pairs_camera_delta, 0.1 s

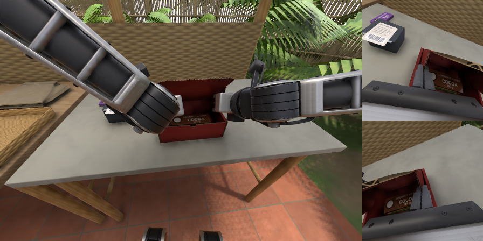R 137 -53 408, -8 -10 99, 100 4 8, 2. L -64 -37 390, -12 -10 99, 98 -19 10, 2. Base. Head 3 41. Camera 1135, 0 -75 -66

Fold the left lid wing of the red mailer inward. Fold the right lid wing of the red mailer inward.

R: position x=+0 y=+16 z=+6 rotation rx=+7.0 ry=-0.5 rz=+0.5 grip=-2 | L: position x=+1 y=+16 z=+7 rotation rx=+7.2 ry=-0.7 rz=+0.4 grip=-2 | base forward=+0 left=+0 turn_left=+0.0
